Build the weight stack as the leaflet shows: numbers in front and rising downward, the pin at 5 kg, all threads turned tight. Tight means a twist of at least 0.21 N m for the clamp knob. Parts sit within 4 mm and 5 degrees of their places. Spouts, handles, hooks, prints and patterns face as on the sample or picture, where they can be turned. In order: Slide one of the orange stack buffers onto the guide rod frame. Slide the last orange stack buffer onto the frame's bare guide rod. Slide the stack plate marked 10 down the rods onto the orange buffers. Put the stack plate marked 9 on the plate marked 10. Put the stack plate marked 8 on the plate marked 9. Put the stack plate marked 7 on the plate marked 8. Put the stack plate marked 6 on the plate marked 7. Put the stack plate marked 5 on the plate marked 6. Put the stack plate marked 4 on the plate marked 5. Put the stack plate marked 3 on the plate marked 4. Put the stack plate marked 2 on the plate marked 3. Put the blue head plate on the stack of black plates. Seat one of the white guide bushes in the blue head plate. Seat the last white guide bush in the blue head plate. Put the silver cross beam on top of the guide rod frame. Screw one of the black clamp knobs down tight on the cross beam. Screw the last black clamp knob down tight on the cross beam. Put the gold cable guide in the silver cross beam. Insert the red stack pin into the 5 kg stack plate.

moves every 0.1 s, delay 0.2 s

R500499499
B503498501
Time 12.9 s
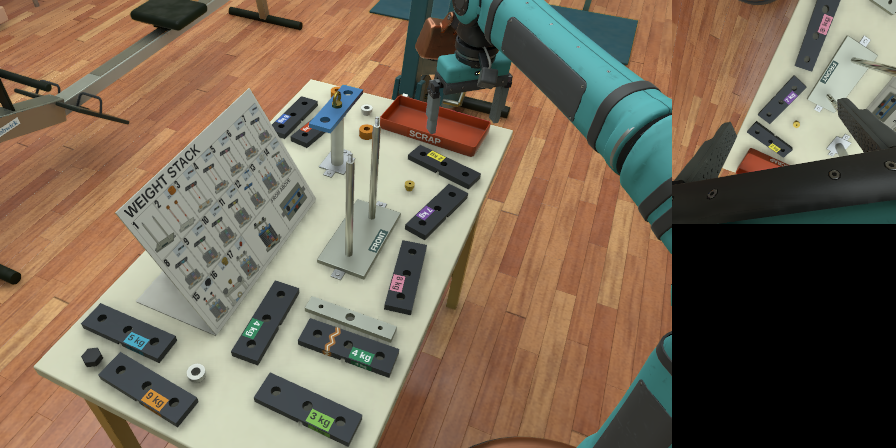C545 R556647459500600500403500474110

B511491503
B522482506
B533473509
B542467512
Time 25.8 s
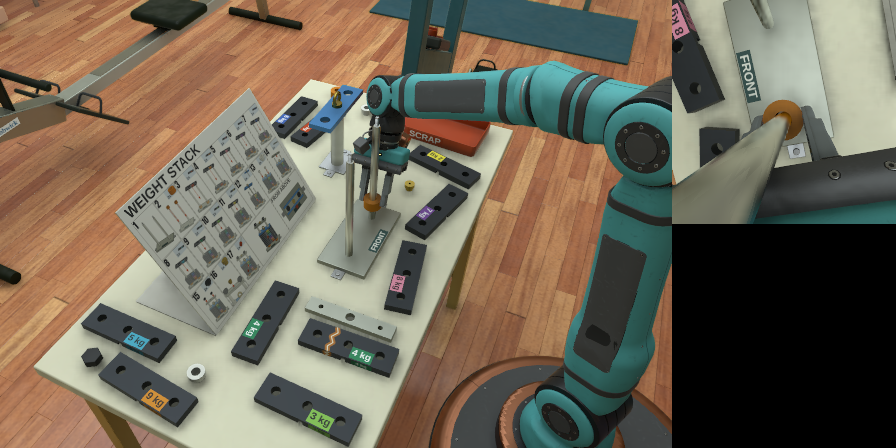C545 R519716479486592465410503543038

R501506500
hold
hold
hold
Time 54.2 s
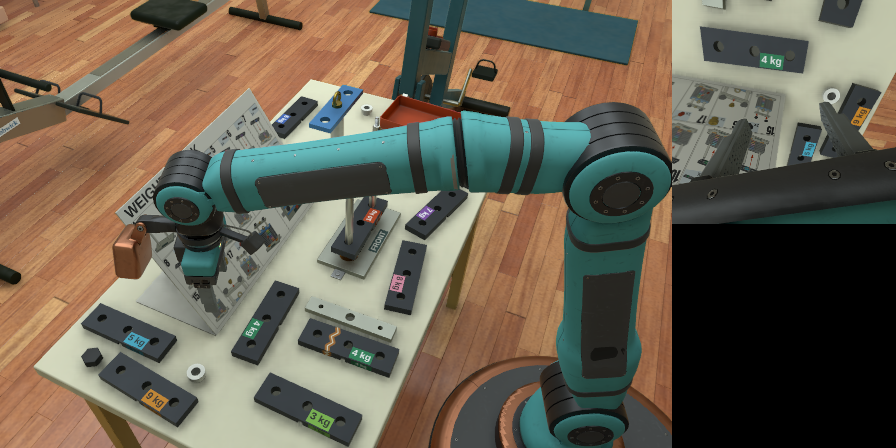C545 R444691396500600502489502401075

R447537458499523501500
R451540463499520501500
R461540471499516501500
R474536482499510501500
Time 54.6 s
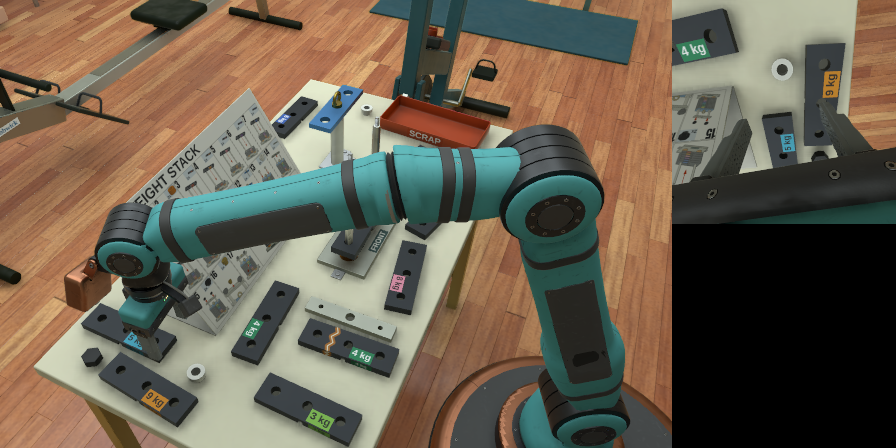C545 R425703381500600501460501408075

R487525490
R496512496500502501500
hold
hold
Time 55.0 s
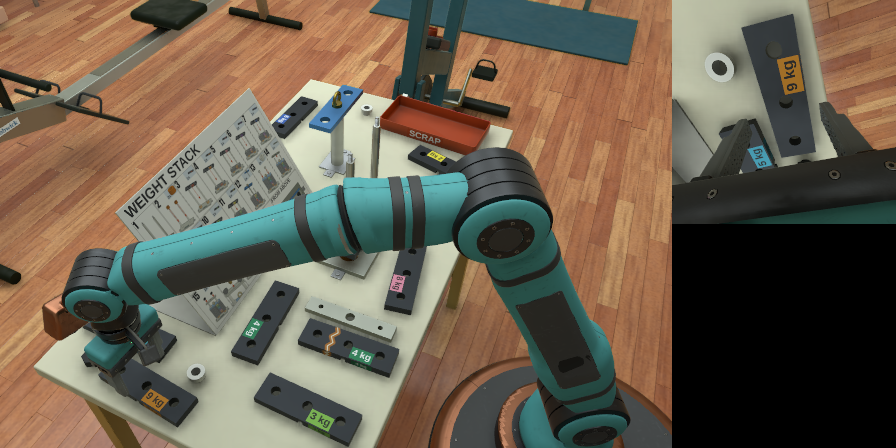C545 R416714375500600500450500413075

hold
R501508499
R502517499
R502525499
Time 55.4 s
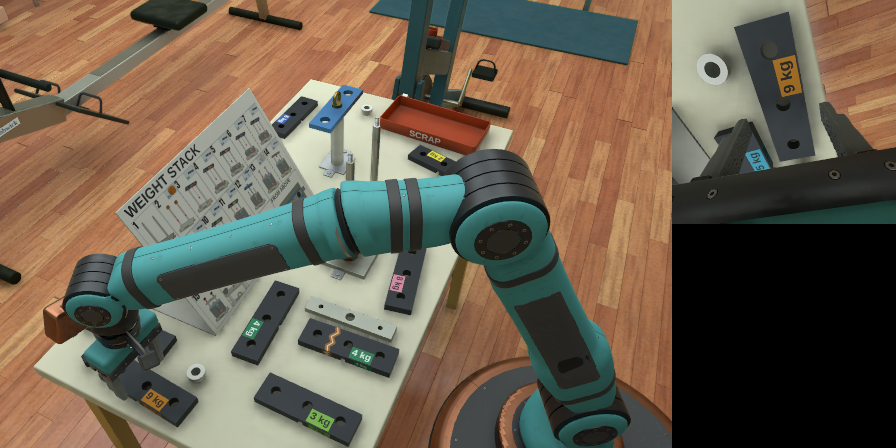C545 R416716374500600500449500414075

R503524499
R502516499500499500500
hold
hold
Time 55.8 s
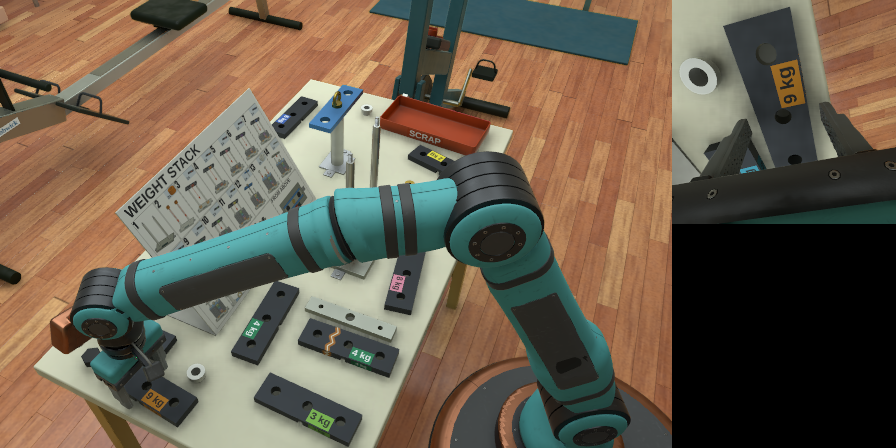C545 R417724374500600500450500414075

R501499500500500500475
hold
hold
hold
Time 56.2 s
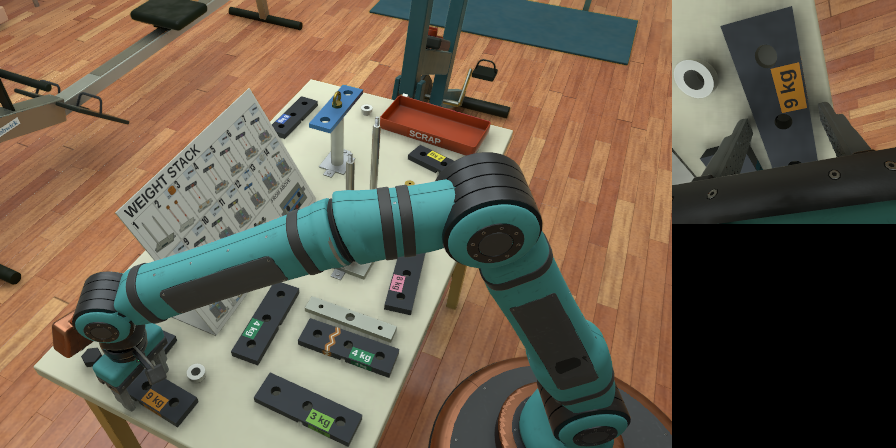C545 R417725374500600500450500413062

hold
R501498499500500500494
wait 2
R501488500
R503475501
R509456505500497500500
R518441510500494500500
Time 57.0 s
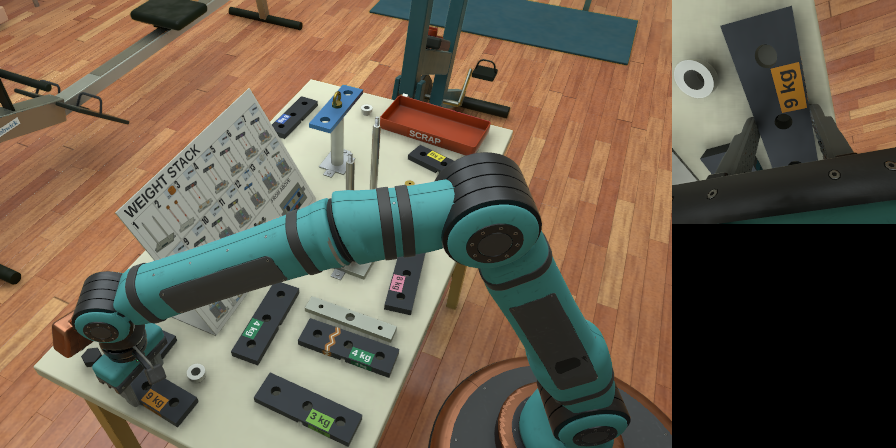C545 R417723374500600500450500413054

R528430518500489500500
R536429525500485500500
R543432531500482500500
R547437536501480500500
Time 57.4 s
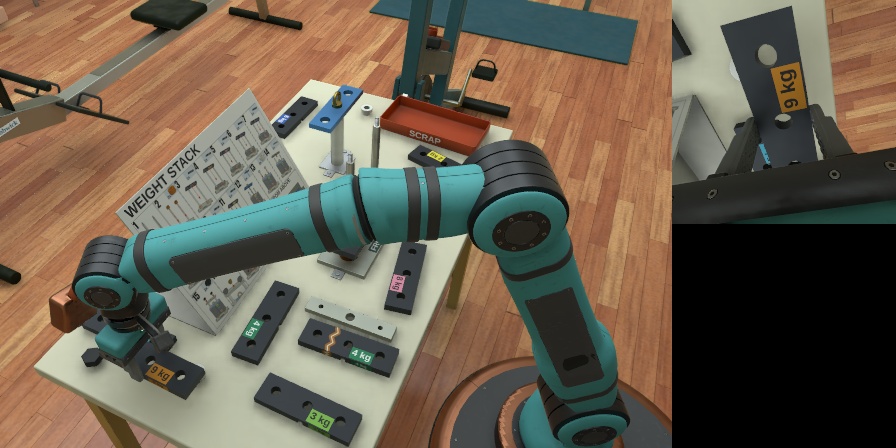C545 R424703379501600500460500408054

R548441539501478500500
R549443541501477500500
R549446543500476500500
R549448545501475500500
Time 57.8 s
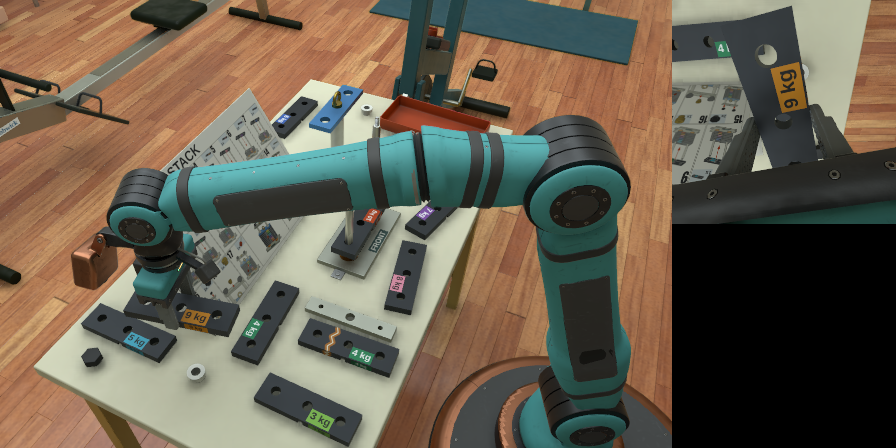C545 R438686390500600501481501402054

R549450546501474500500
R549452547501473500500
R551453548501473499500
R551455549500472499500
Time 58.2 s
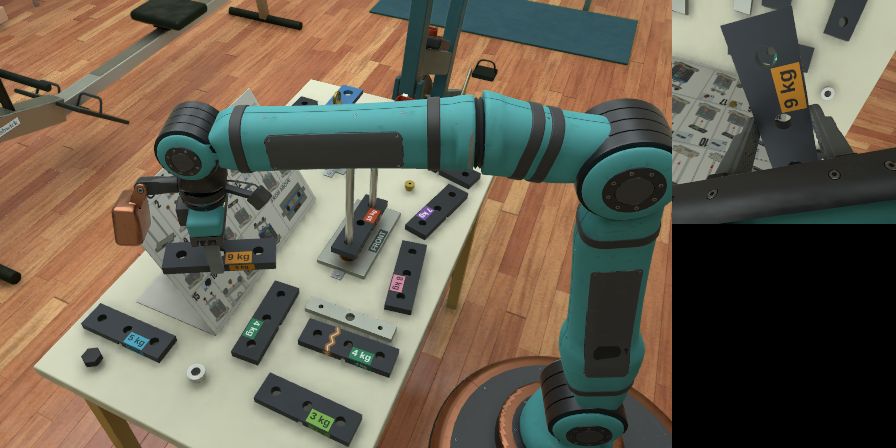C545 R454670406500600501511501401054

R552456549500472500500
R552458549500472500500
R554461549500472500500
R555464550500473500500
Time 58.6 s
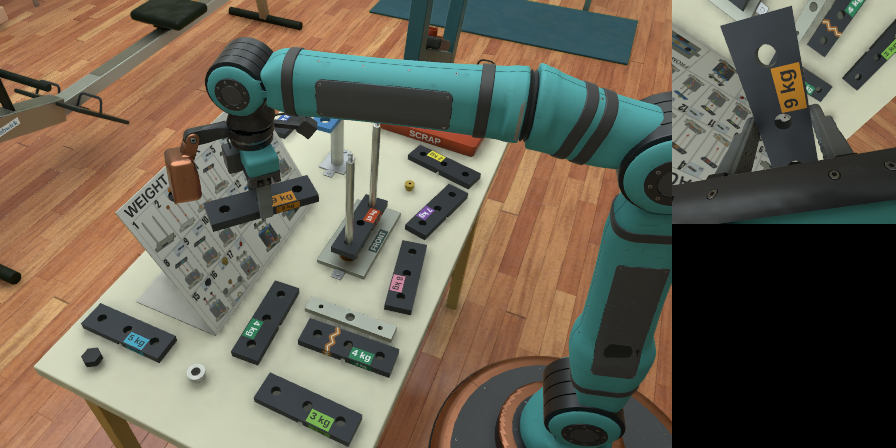C545 R471656422500600501543501410054

R557468551500473500500
R557473553500474500500
R558481555500474499500
R556490556500476499500
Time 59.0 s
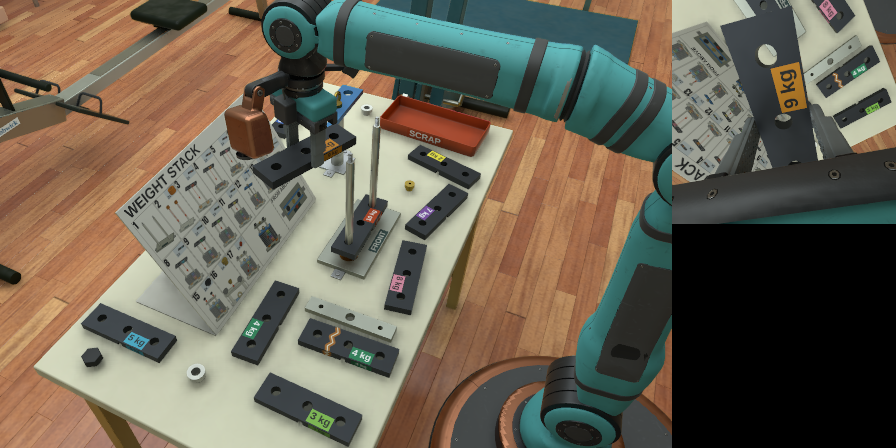C545 R489645440499600500570501428054

R551502552500479499500
R542513545500484499500
R528521532500489499500
R517523520
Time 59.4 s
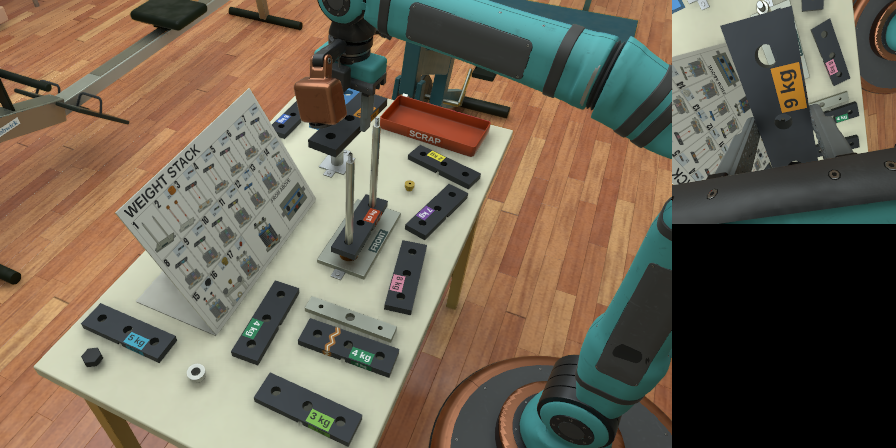C545 R507644458499600500587500450054

R508515509
R504506503
hold
hold
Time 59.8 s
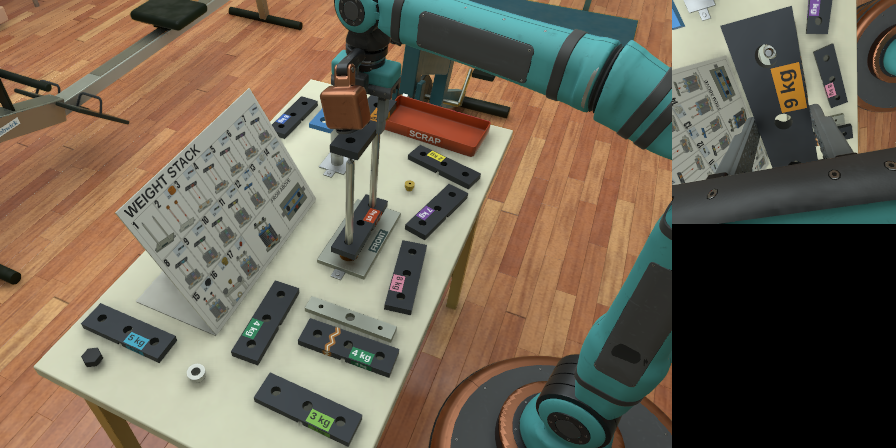C545 R513652465500600499590500456054

R501503500501499501500
R501511500
R501516499
R501517499
R501516499
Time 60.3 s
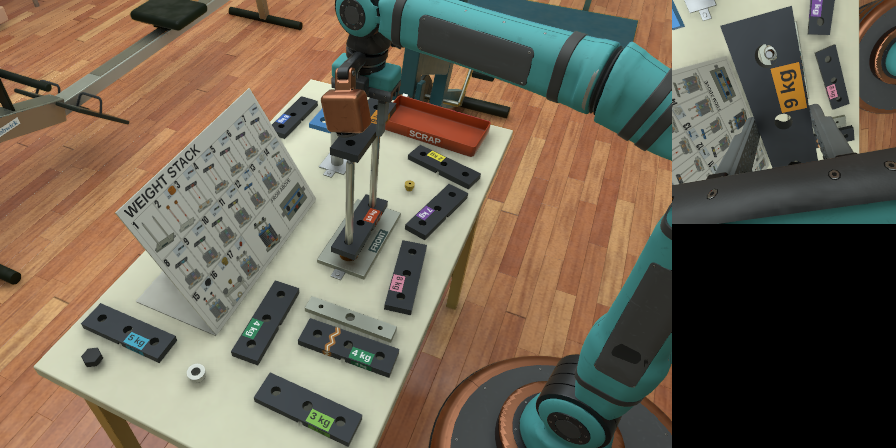C545 R512655465499600500590501457054

R501518499
R501524500501500502500
R501533499502500504500
R501539500503500505500
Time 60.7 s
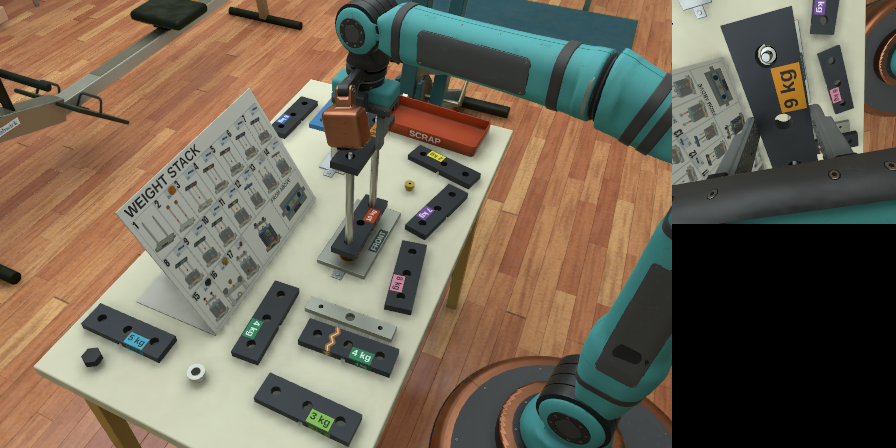C545 R512662465499600500590501457054

R501541499503499505500
R501540500502499504500
R501537500501500503500
R501534500501500503500
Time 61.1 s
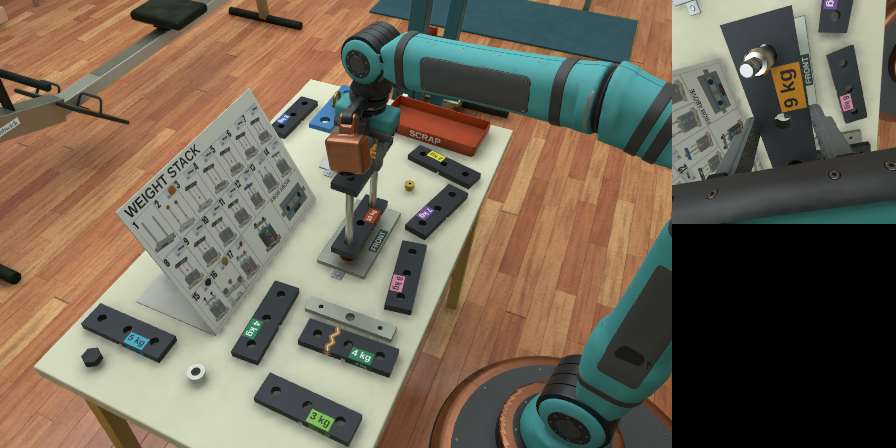C545 R512675465495600503590506457054

R500529500
R500518500503499505500
R500506500504500508500
R500498500505499511500
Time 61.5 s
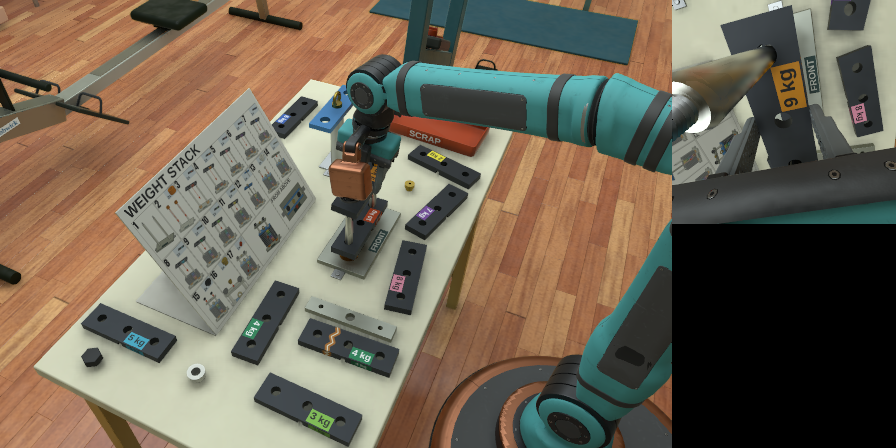C545 R512689465492600504590509457054

R500495500505500511500
R500496500505499509500
R500497500503499506500
R500497500500499500500
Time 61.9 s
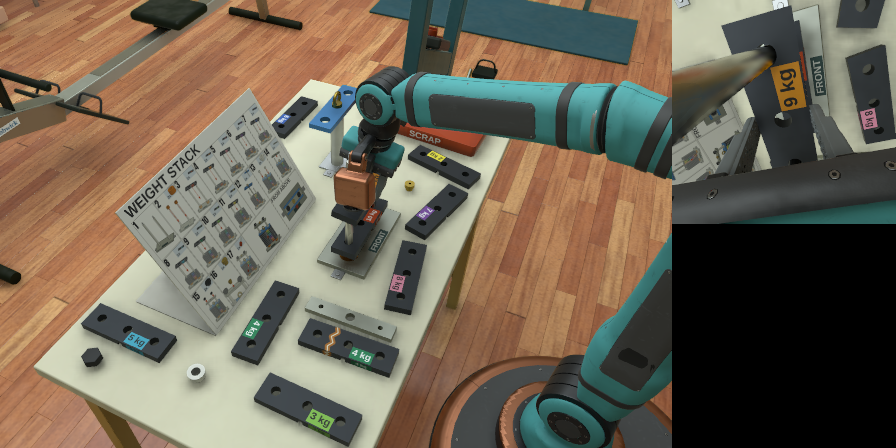C545 R513691465483598508589519458055

R500499500498499496500
R500506500498499495500
R500516500
R500526500500500499500
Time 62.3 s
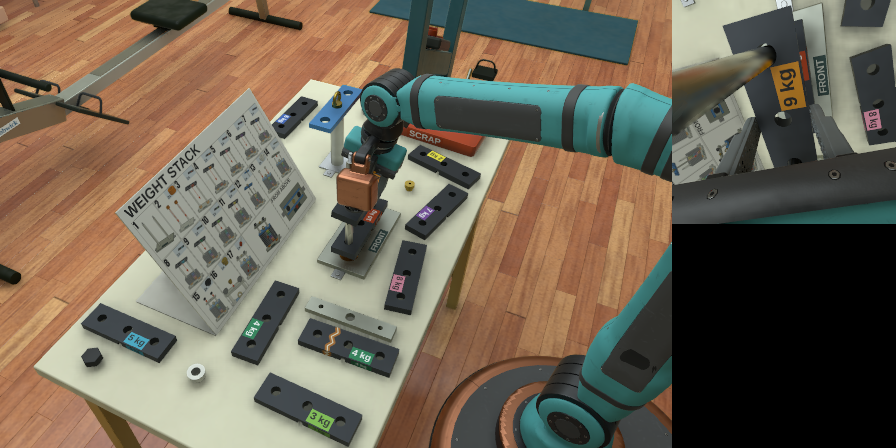C545 R512691465483598508589519458055

R500532500
R500535500
R500533500
R500527500
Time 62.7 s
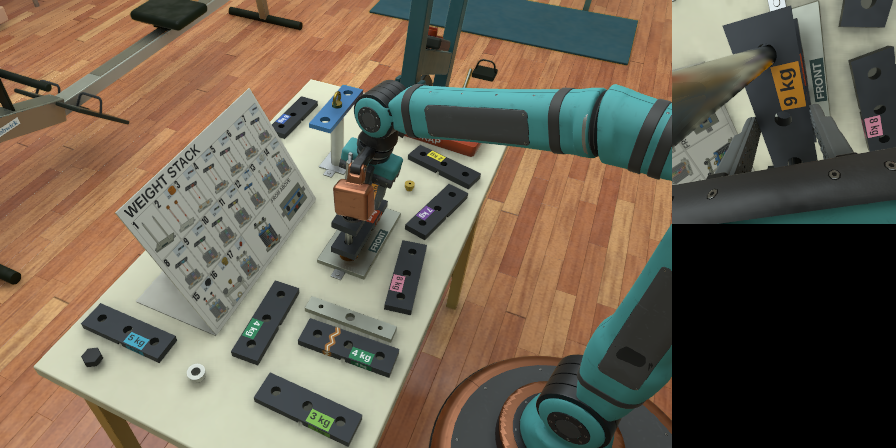C545 R512701465487599506589515457055

R500519500
R500509500
hold
hold
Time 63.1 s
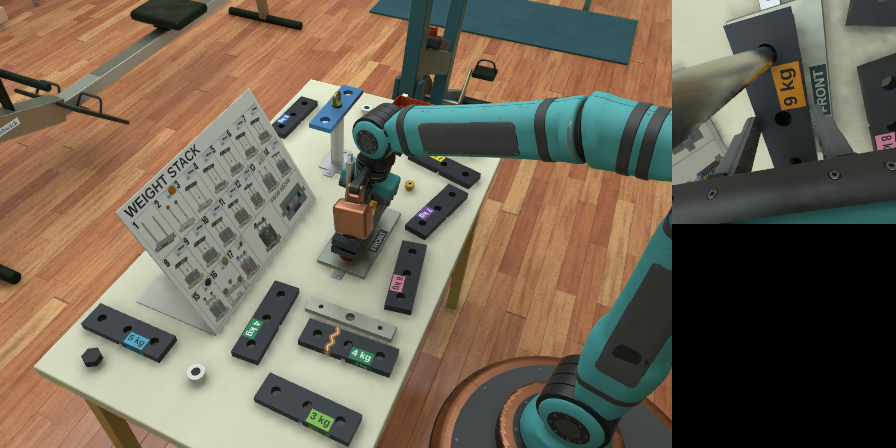C545 R512710465487599506589515457055

R500504500501499501524
hold
R500503500
hold
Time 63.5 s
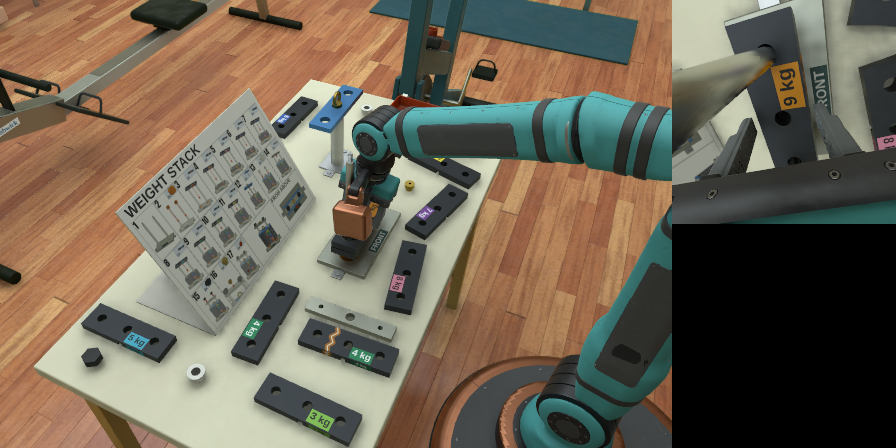C545 R512712465487599506589515458079

R501496499
R501487499
R501474499
R501454499
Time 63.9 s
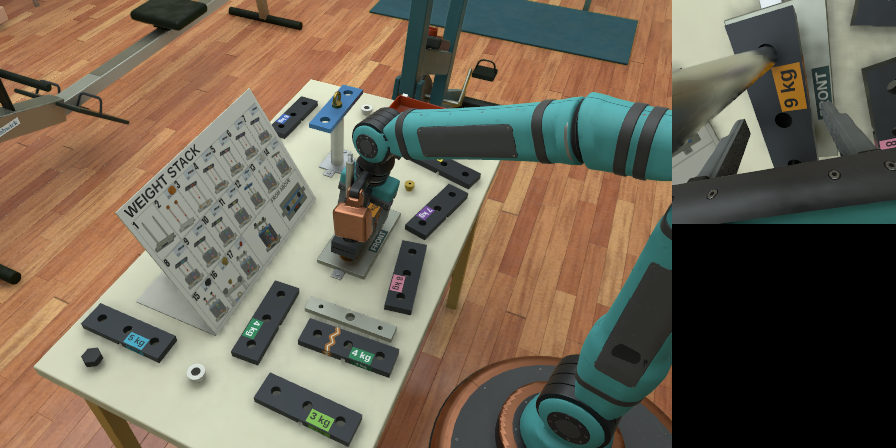C545 R512711465486599507589515458079

R501438499
R501425499
R502421499500500500496
R502425499
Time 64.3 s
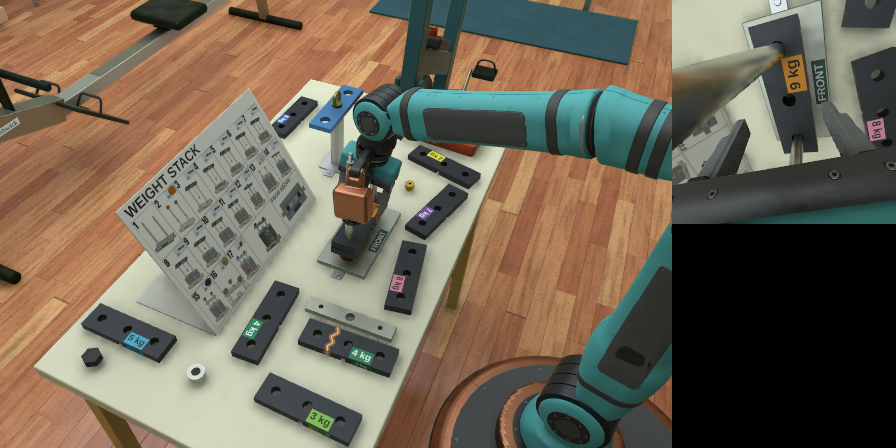C545 R512693465486599507589515458079

R503435499
R508448495
R516461490500498499500
R527477482500496498500
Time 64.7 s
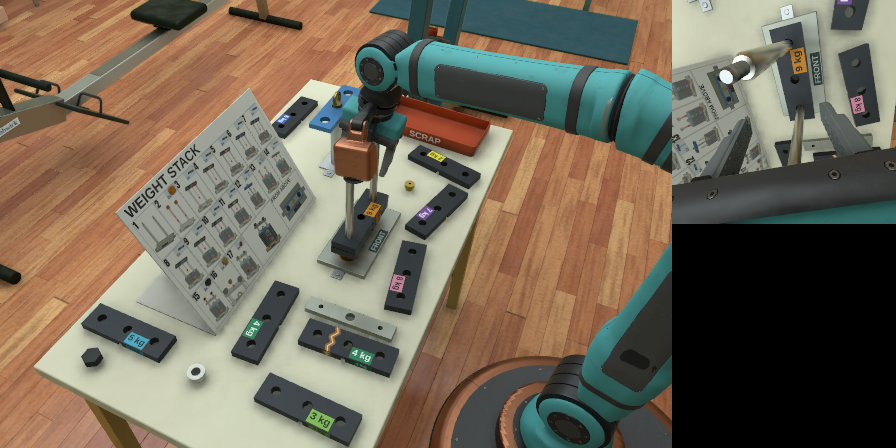C545 R513670465486599507590515458075

R535492475500495497500
R540513469500494497500
R540532465500493496500
R534551465500493495500
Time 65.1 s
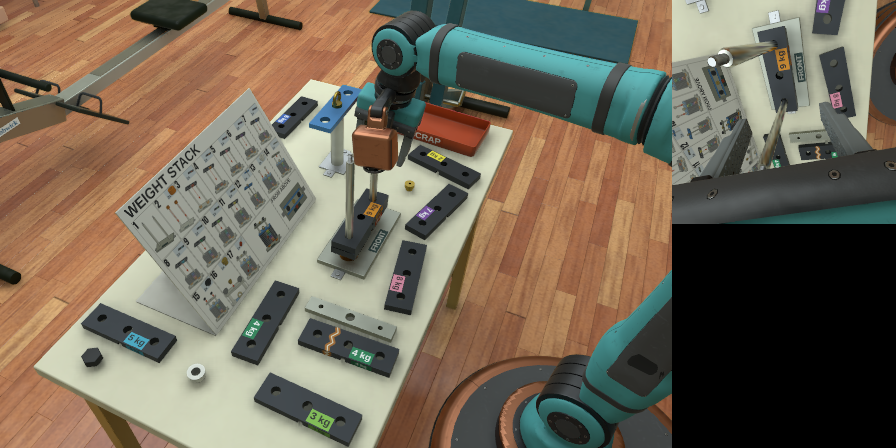C545 R521665459488599506592513462075

R526564465499494495500
R518572467498495494500
R513575468497496494500
R509573472496497495500
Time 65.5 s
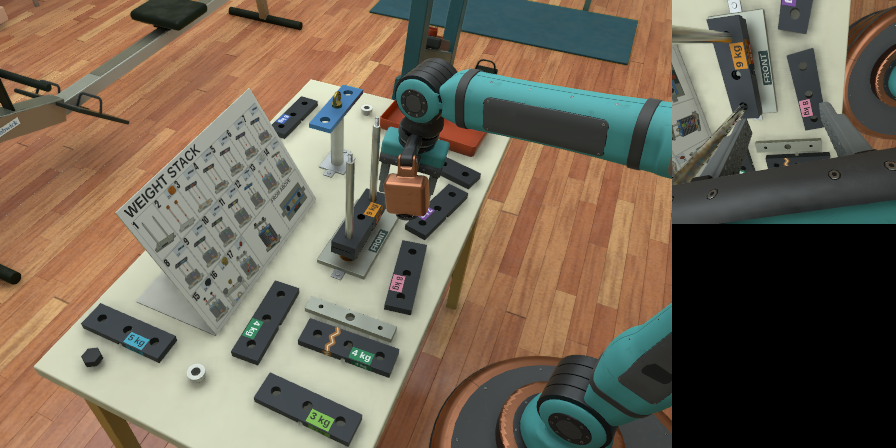C545 R533686446493600505595508470075

R506569476496498496500
R503556484497498497500
R501542491
R500523496
